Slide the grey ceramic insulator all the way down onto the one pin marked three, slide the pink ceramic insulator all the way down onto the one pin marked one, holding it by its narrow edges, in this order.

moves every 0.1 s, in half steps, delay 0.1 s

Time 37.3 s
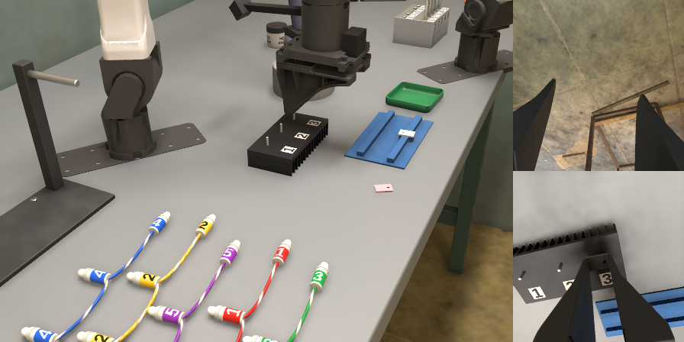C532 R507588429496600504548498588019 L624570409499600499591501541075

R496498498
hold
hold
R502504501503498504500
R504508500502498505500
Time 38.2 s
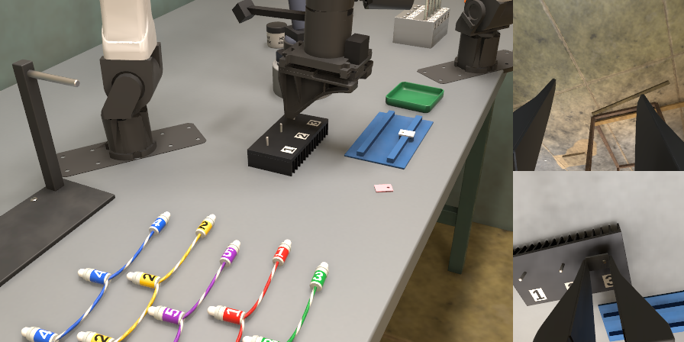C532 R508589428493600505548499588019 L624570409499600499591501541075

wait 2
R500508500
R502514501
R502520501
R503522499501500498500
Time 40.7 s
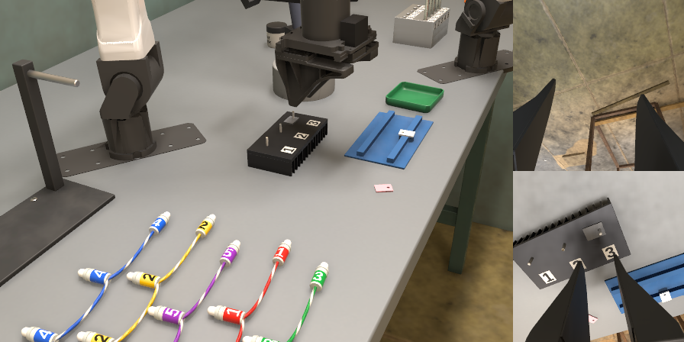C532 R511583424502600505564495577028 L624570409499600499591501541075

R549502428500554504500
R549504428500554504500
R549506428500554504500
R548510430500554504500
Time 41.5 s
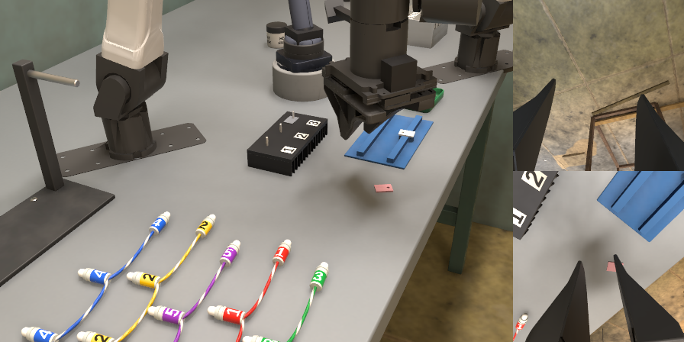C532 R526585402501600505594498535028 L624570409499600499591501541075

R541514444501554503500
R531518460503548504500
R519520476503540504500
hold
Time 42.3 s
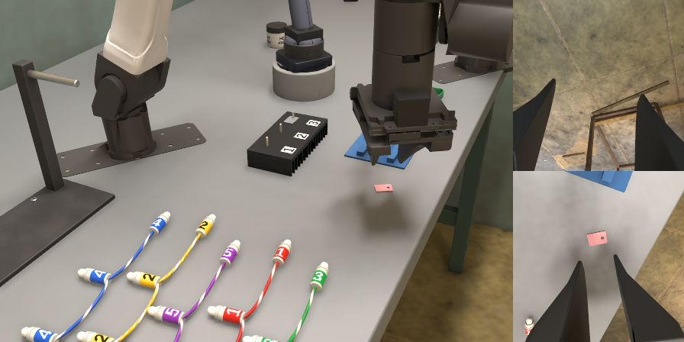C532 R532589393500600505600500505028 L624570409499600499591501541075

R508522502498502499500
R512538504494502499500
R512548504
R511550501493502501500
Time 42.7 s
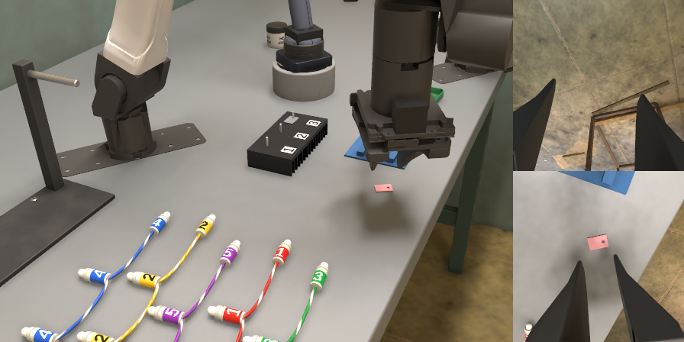C532 R533591394499600505600500504028 L624570409499600499591501541075

R508540497495502502500
R504528497497502501500
R502516496
hold
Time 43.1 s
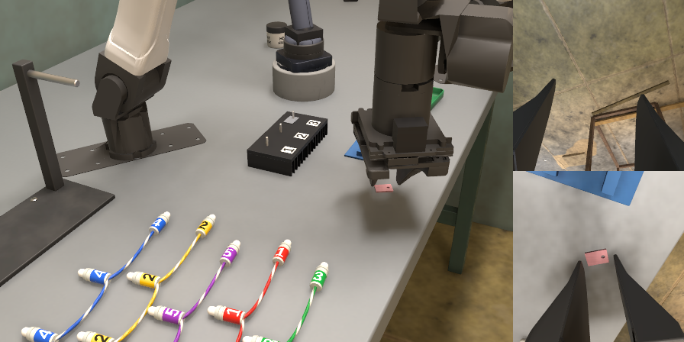C532 R533597395498600504600502504028 L624570409499600499591501541075

hold
hold
R501510494501502503500
R500516491
R500516491500502504500
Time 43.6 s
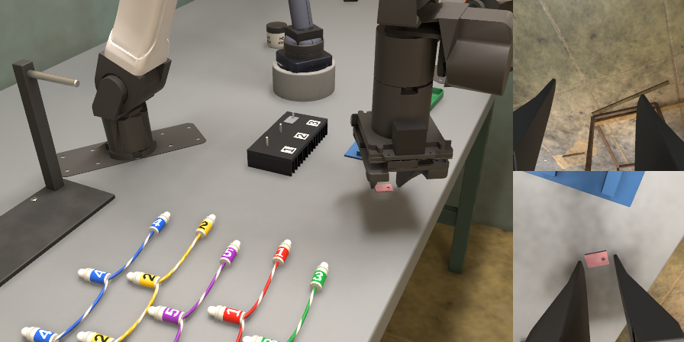C532 R533598394498600504600502504028 L624570409499600499591501541075

hold
hold
hold
R503506495
R503506495498502499487
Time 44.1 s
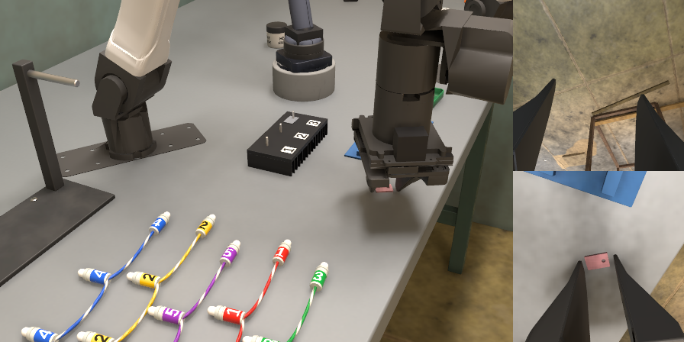C532 R533599394497600505600503504028 L624570409499600499591501541075

hold
hold
R500506496497500501492
hold
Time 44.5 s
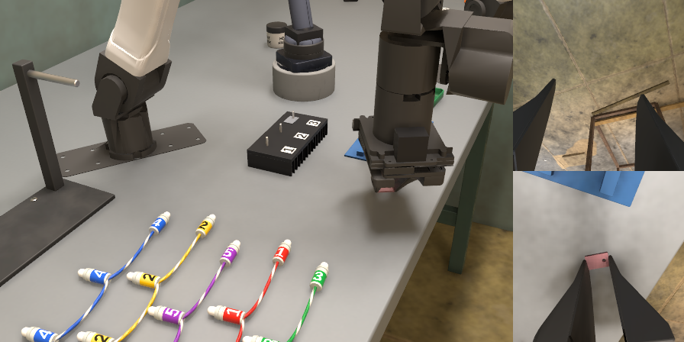C532 R533599394497600505600503503019 L624570409499600499591501541075

R500506496497500501492
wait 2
R491488500500492504500
R482468504503482508500
R480440504503468508500
R477422506502456505500
R465422512502446501500
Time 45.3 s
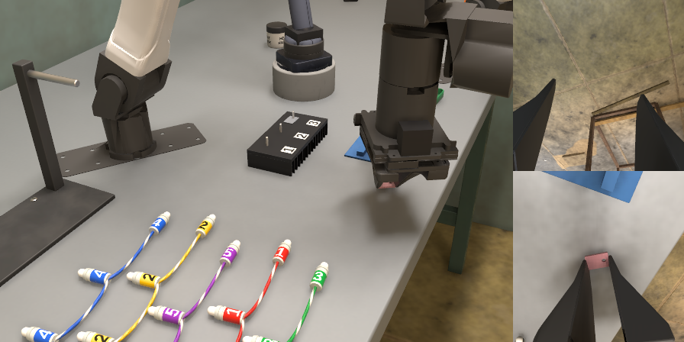C532 R533595394496600504600503508019 L624570409499600499591501541075

R448434519499442497500
R430458528499440497500
R418478535498438499500
R413494539498438499500
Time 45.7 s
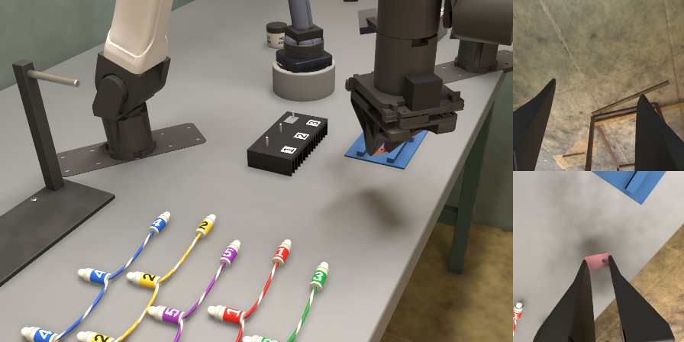C532 R529585396498600503595501531019 L624570409499600499591501541075

R413502539498438499500
R414506538499438497500
R415510536499438497500
R419510533499438497500
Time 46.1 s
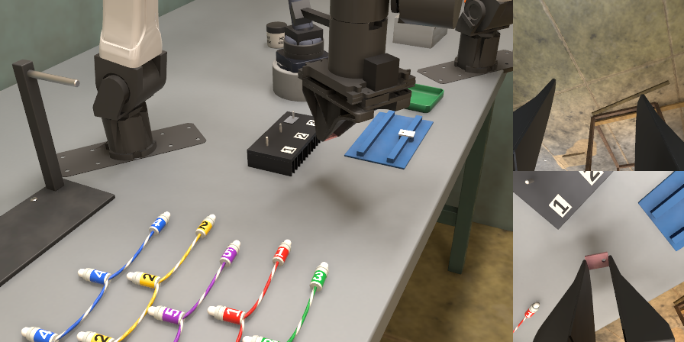C532 R515585403496600503583501555019 L624570409499600499591501541075

R426512528498438499500
R438510521498438499500
R453510514498440499500
R469510509501446498500
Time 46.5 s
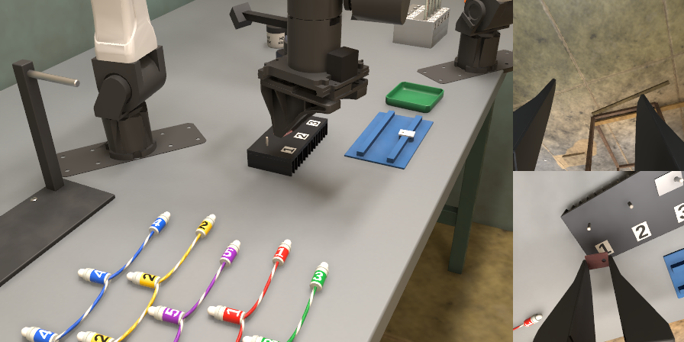C532 R503586409496600503565501576019 L624570409499600499591501541075

R483508503501456498500
R492506498
hold
hold
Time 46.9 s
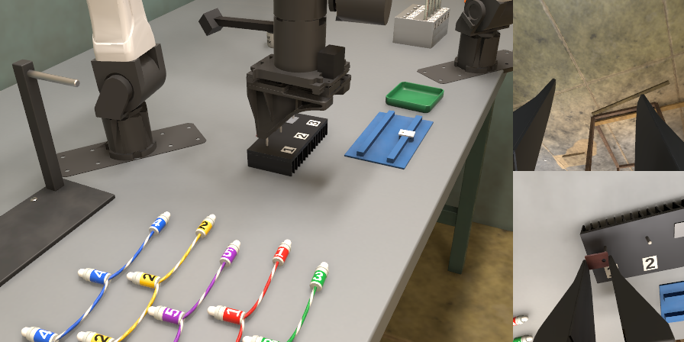C532 R498587410495600502547500588019 L624570409499600499591501541075

hold
R504506502498496499500
R502512505
hold
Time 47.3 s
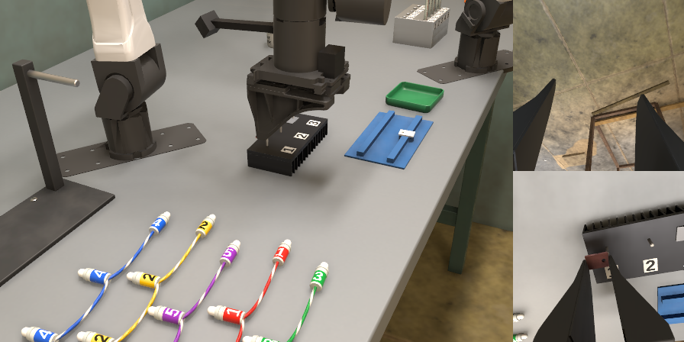C532 R498587410495600502544500590019 L624570409499600499591501541075

hold
hold
hold
R503502499
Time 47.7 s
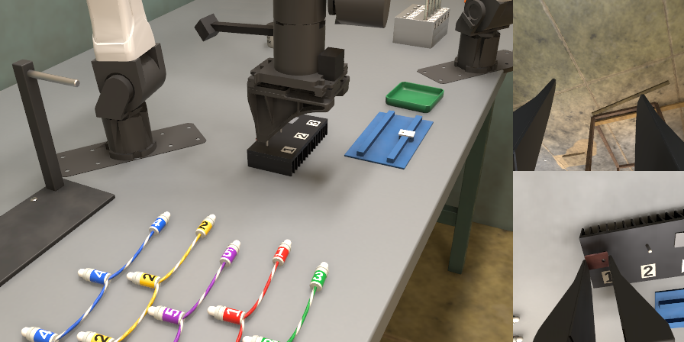C532 R498589411495600502543500590019 L624570409499600499591501541075

R503502499
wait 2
R505508498501500503500
R508512497500500504500
R508512497500500504500
R505506498
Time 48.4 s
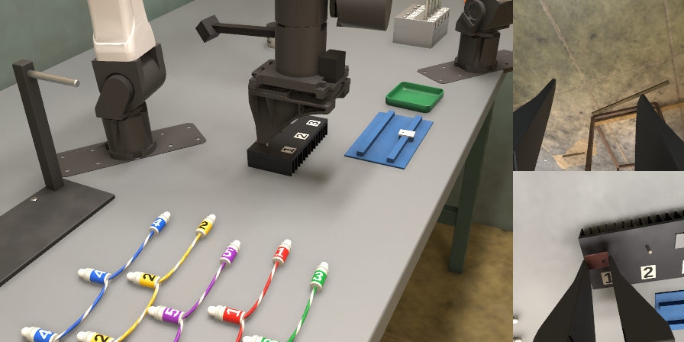C532 R499589411494600502543500590019 L624570409499600499591501541075

R504502497
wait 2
R504508497
R503514499
R503518499
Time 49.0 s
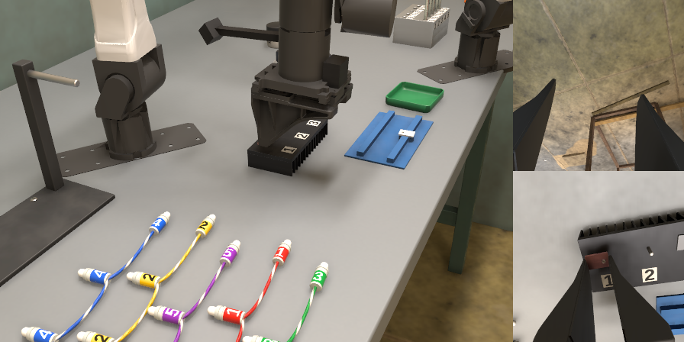C532 R499590411492600503543501590019 L624570409499600499591501541075

R503518499
R504514497
hold
hold
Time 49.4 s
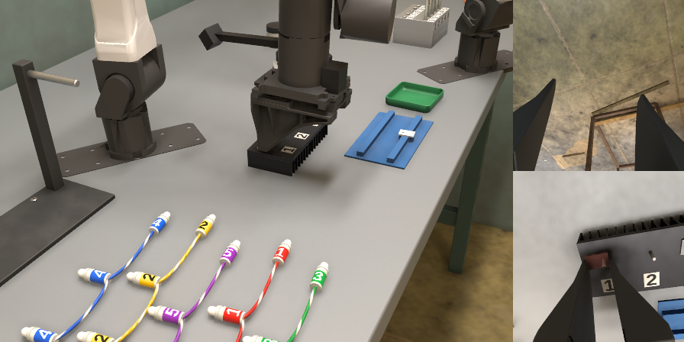C532 R499592411492600503543501590019 L624570409499600499591501541075

R503508499500502500510
R503508499500502500509
R504508500501502498500
hold
R505498503498502490500
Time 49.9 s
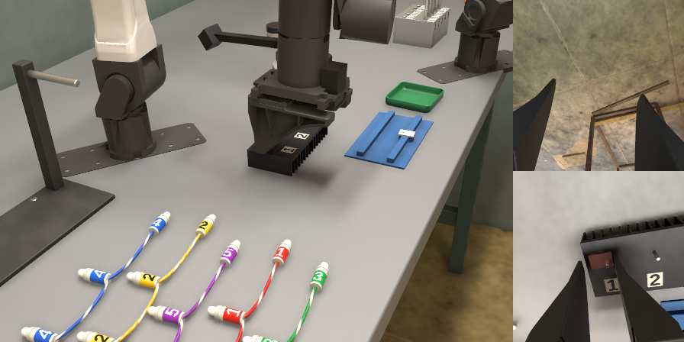C532 R498592410492600502543502590028 L624570409499600499591501541075

R505480503494502481500
R497460505496500482500
R482446509500500496500
R471434514506500514540
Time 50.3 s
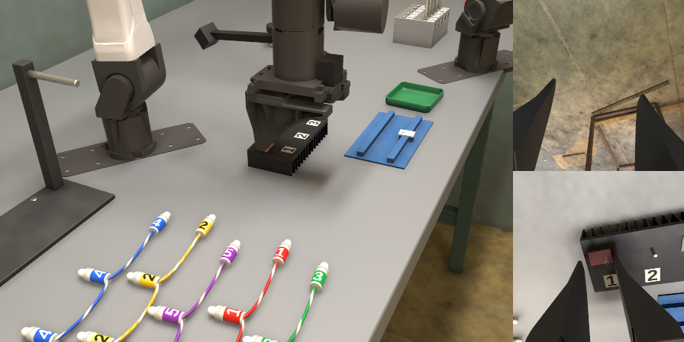C532 R499590410498600500543501590028 L624570409499600499591501541075

R468422515510500525540
R477416511510500525540
R493422505507500517524
R499440502506500510500
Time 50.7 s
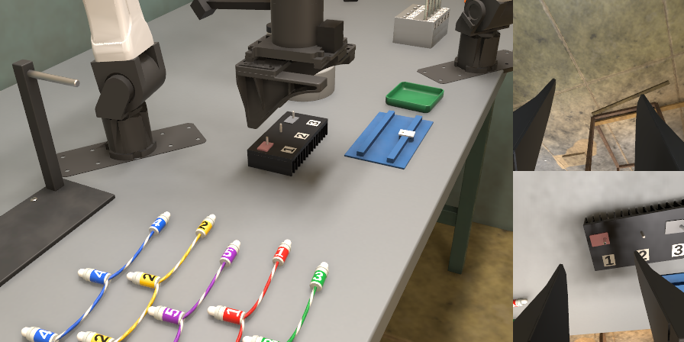C532 R498580410496600500542501591068 L624570409499600499591501541075

R498462504504500506500
hold
R493492505
hold
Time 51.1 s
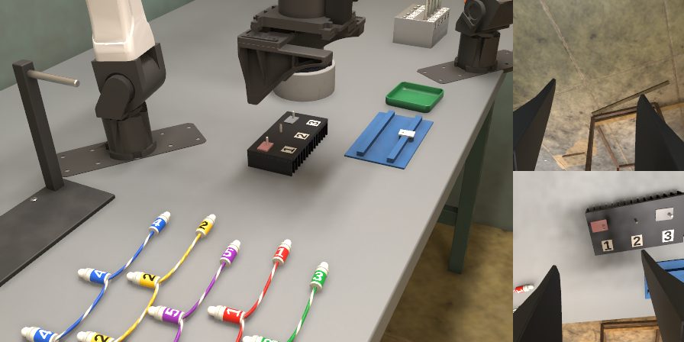C532 R499572410493600502542501591075 L624570409499600499591501541075

hold
hold
hold
hold
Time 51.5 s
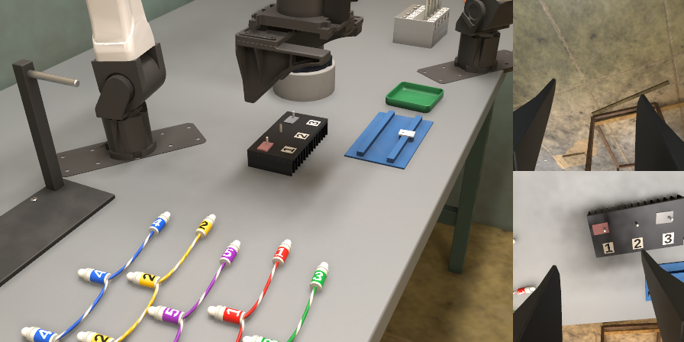C532 R498572410492600502542502591075 L624570409499600499591501541075

hold
hold
hold
hold
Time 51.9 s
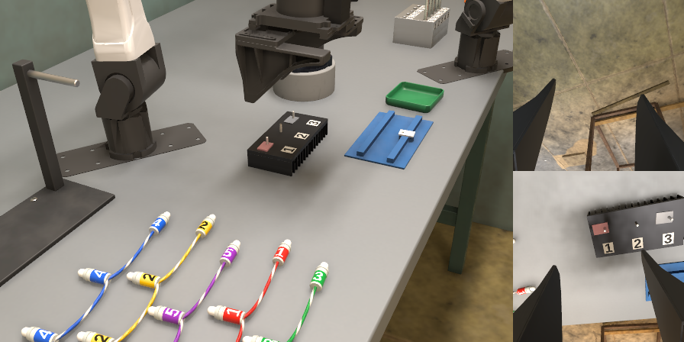C532 R498572410492600502542502591075 L624570409499600499591501541075

hold
hold
hold
hold
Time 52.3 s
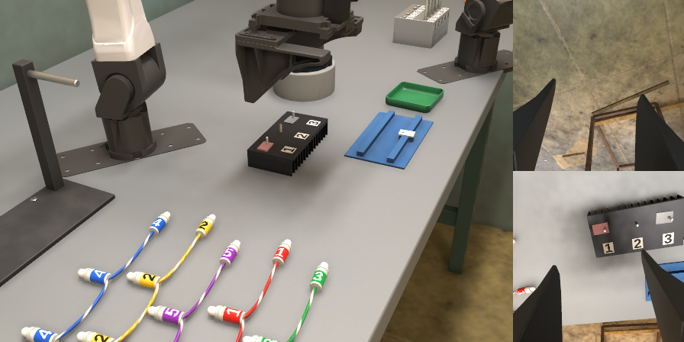C532 R498572410492600502542502591075 L624570409499600499591501541075

done
